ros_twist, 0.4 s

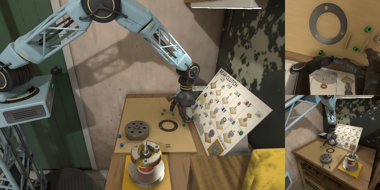R 800 -199 27, 1 0 -100, 18 98 0, 5, tips 0 -17 158, 30 107 170, 0 12 160, -30 111 168. Camera 329 -831 570, 31 83 -46, 93 -37 -4

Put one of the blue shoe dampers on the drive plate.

twist: {linear: {x: -0.034, y: -0.031, z: 0.120}, angular: {x: 0.00, y: 0.00, z: -0.24}}
gripper: {position: 0.000}
thumb: {thumb_x: 0.000, thumb_y: 0.005, thumb_z: 0.000}
index: {index_x: 0.000, index_y: -0.012, index_z: 0.008}
middle: {middle_x: 0.000, middle_y: 0.000, middle_z: 0.000}
ring: {ring_x: 0.000, ring_y: -0.020, ring_z: 0.012}
